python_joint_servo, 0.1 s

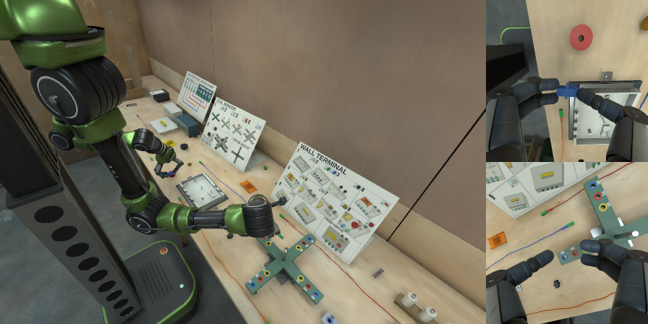R joints 52 2 109 60 -110 71, 444 -459 150, 47 1 -88, -31 -93 -18, 35, tips 0 -27 129, 12 26 131, -12 26 131. L joints -45 -30 128 -27 -67 -138, 291 77 66, 2 0 -100, 99 -10 2, 23, tips 0 21 129, 12 -19 130, -12 -19 130. Torso joints 695. Base. Camera 64 -772 780, 49 62 -61, 79 -61 2
right.servo_j([0.916, 0.044, 1.903, 1.050, -1.913, 1.246])
right.gripper.move(0.035)
right.move_thumb(0.000, -0.027, 0.129)
right.move_index(0.012, 0.026, 0.131)
right.move_middle(-0.012, 0.026, 0.131)
left.servo_j([-0.785, -0.515, 2.242, -0.465, -1.172, -2.401])
left.gripper.move(0.023)
left.move_thumb(0.000, 0.021, 0.129)
left.move_index(0.012, -0.019, 0.130)
left.move_middle(-0.012, -0.019, 0.130)
torso.move(0.695)
base.move(0.000, 0.000, 0.000)

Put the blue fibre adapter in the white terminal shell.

right.servo_j([0.916, 0.044, 1.902, 1.050, -1.913, 1.246])
left.servo_j([-0.907, -0.364, 2.172, -0.514, -1.329, -2.302])
left.gripper.move(0.020)
left.move_thumb(0.000, 0.020, 0.128)
left.move_index(0.012, -0.018, 0.130)
left.move_middle(-0.012, -0.018, 0.130)
